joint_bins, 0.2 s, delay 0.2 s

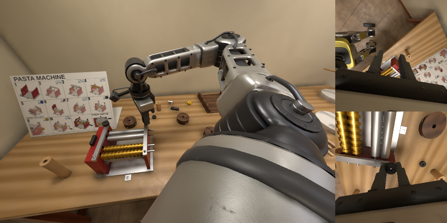R joints 106 67 -110 122 -88 83 167, 364 -269 985, 0 0 -100, 92 -39 0, 24. L joints 138 47 -98 98 -53 111 136, 359 215 1267, 0 0 -100, 98 -17 0, 37. Torso joints 445. Base. Head -52 42. Camera 91 -66 1325, 45 -59 -67, -79 -61 0

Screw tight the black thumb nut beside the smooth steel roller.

125 128 131 127 129 128 80 91 128 128 128 128 128 128 128 85 128 128 128 128 128 128
